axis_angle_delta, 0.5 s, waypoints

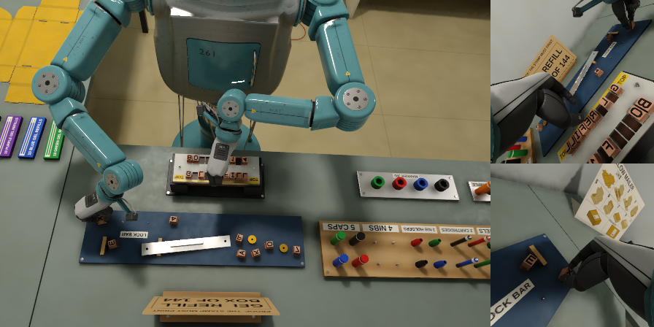R 543 -320 37, 0 0 -100, 24 -97 0, 6, tips 15 31 124, 16 59 125, 7 44 71. L 438 -2 116, 0 4 -100, -98 21 1, 13, tips 15 -27 124, 15 -67 126, 7 -42 69. Base. Camera 860 -15 1017, -46 9 -89, 0 100 10

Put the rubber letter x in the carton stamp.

right position: -2.9 4.5 8.3; rotation: -0.01 -0.01 1.00 18.2; gripper: 0.0; thumb: 0.1 0.9 -0.2; index: 0.2 -0.9 -0.3; middle: 0.0 0.0 -0.6
left position: 5.3 -6.8 -2.0; rotation: 0.09 -0.07 -0.99 48.7; gripper: 1.3; thumb: 0.0 0.1 0.0; index: 0.0 0.0 0.0; middle: -0.1 -0.1 0.5
base: 0.0 0.0 0.0
